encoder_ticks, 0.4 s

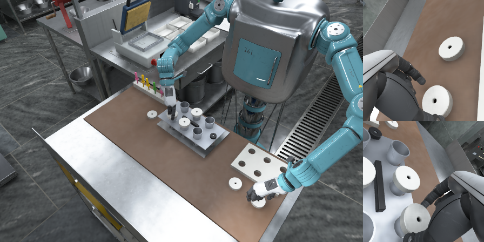R joints 28 39 -29 106 54 -70 -11, 470 -203 968, 1 0 -100, 71 70 0, 32, tips 15 13 124, 15 76 125, 7 45 63. L joints 69 48 -95 66 114 -32 -47, 547 307 895, 0 0 -100, -71 71 0, 41, tips 15 -8 125, 15 -84 125, 6 -44 74. Torso joints 412. Base. Camera 1057 378 1798, -51 -45 -73, -65 76 -2
2369,2493,1721,3253,2660,1252,1922,32,15,13,124,15,76,125,7,45,63,2838,2597,966,2794,3345,1685,1518,41,15,-8,125,15,-84,125,6,-44,74,412,0,0,2048

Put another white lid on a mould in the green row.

2374,2496,1724,3260,2664,1244,1927,41,15,6,124,15,86,125,7,44,66,2806,2578,986,2757,3359,1690,1481,32,16,-14,125,15,-76,125,6,-44,74,412,0,0,2048
